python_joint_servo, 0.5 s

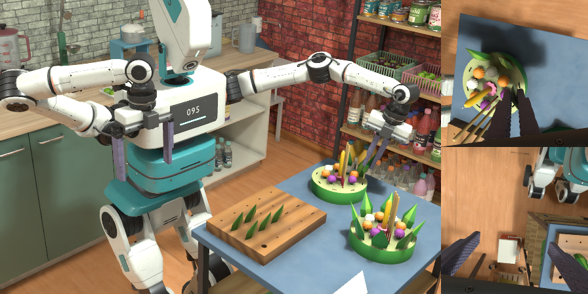R joints -12 124 49 116 -44 100 -131, 303 -277 1107, 0 0 -100, 0 100 0, 128. L joints 116 42 -128 49 -57 102 116, 512 426 964, -23 -10 -97, 88 41 -25, 12. Torso joints 293. Base. Camera 1262 -897 1752, -66 60 -46, 66 75 3
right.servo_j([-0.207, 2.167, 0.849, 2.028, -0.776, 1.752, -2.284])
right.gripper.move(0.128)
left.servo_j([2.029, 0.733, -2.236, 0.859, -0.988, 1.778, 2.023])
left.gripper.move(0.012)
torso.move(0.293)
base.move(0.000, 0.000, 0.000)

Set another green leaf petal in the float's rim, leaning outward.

left.servo_j([2.009, 0.744, -2.235, 0.883, -0.993, 1.745, 2.030])
left.gripper.move(0.000)
